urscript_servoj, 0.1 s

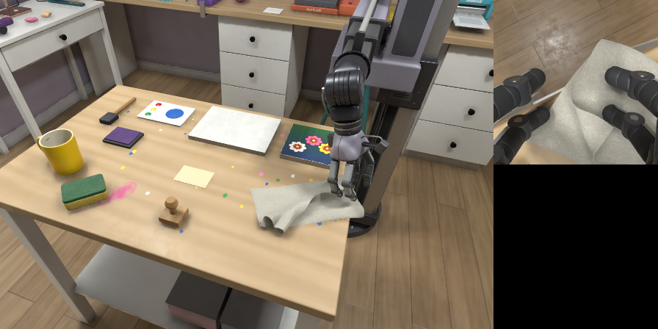R joints -87 99 87 18 -81 21, 7 705 787, -30 16 -94, 43 90 2, 47, tips 18 -32 146, 18 32 146, -18 31 147, -18 -32 147. Torso joints 688. Camera 72 1314 1340, 24 -71 -66, -94 -33 1
servoj([-1.5252, 0.099, 0.087, 0.3149, -1.4212, 0.3662])
rq_move(159)
set_thumb([0.018, -0.032, 0.146])
set_index([0.018, 0.032, 0.146])
set_middle([-0.018, 0.031, 0.147])
set_ring([-0.018, -0.032, 0.147])
set_torso([0.688])

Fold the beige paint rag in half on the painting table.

servoj([-1.5033, 0.090, 0.078, 0.3710, -1.4096, 0.3384])
set_middle([-0.018, 0.032, 0.146])
set_ring([-0.018, -0.031, 0.147])
